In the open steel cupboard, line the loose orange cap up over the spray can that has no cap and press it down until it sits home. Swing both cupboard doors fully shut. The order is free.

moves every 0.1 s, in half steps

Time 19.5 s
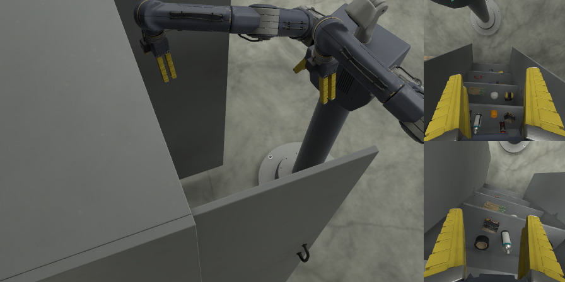C562 R449807487500600500552500415110e533766499 L574796459500600500552500415110e637762406

hold
Re500508492
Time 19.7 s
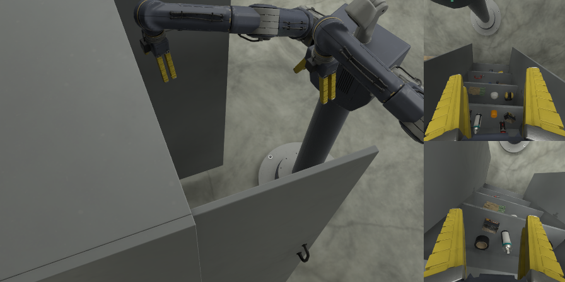C562 R449807487500600500552500415110e533766499 L574796459500600500552500415110e637762406

Re497522478
Re495532470
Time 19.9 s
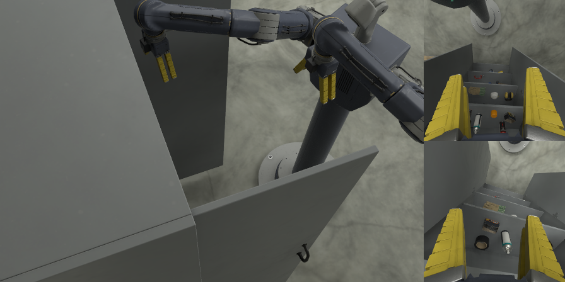C562 R449807487500600500552500415110e532768497 L574796459500600500552500415110e637762406

Re493536471
Re491534473
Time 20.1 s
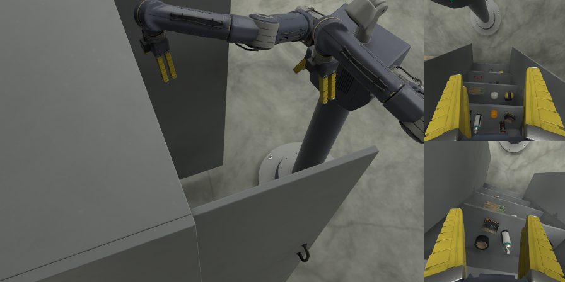C562 R449807487500600500552500415110e532772493 L574796459500600500552500415110e637762406

Re490534478
Re489534480
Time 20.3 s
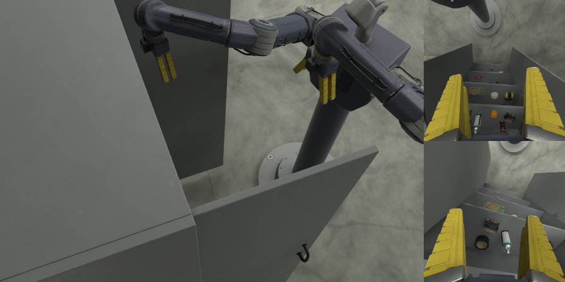C562 R449807487500600500552500415110e531776491 L574796459500600500552500415110e637762406

Re487534483
Re488532485
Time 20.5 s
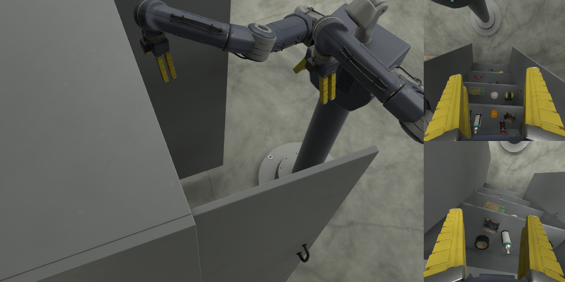C562 R449807487500600500552500415110e529780489 L574796459500600500552500415110e637762406

Re486530487
Re487528489
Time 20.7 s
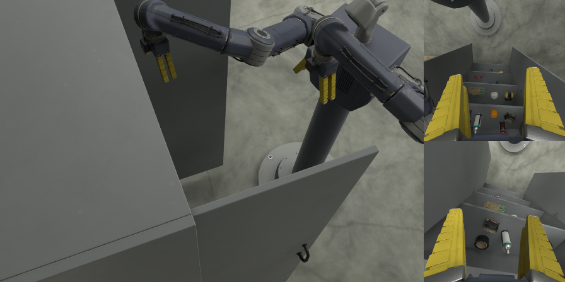C562 R449807487500600500552500415110e528783487 L574796459500600500552500415110e637762406

Re485526491
Re486524493
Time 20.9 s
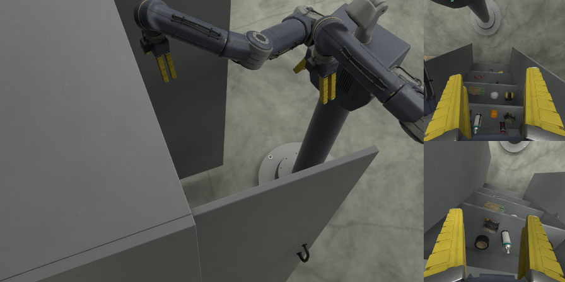C562 R449807487500600500552500415110e527786486 L574796459500600500552500415110e637762406

Re488522495
R500502500500500500478e489520497
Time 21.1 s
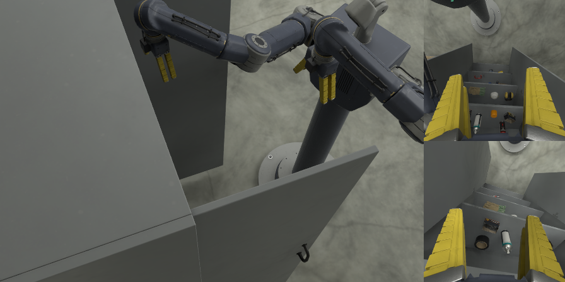C562 R449807487500600500552500415110e525788485 L574796459500600500552500415110e637762406

R499514496500492500500e492524492
R498528490500482500500e496530484
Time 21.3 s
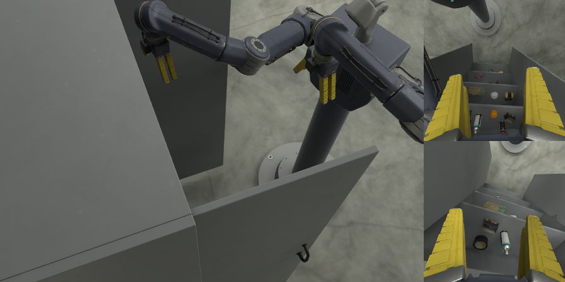C562 R449809486499600500556500417110e525791484 L574795459500600500552500415110e637762406

R497544480498474500500e498544478
R497554474499468502500
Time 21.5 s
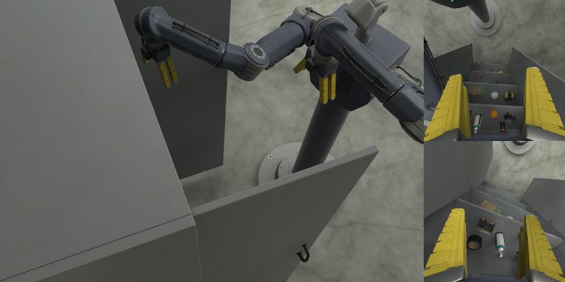C562 R449814484499600499565500424100e524795482 L574796459500600500552500415110e637762406

R494562467495466505500
R492566461491466506500
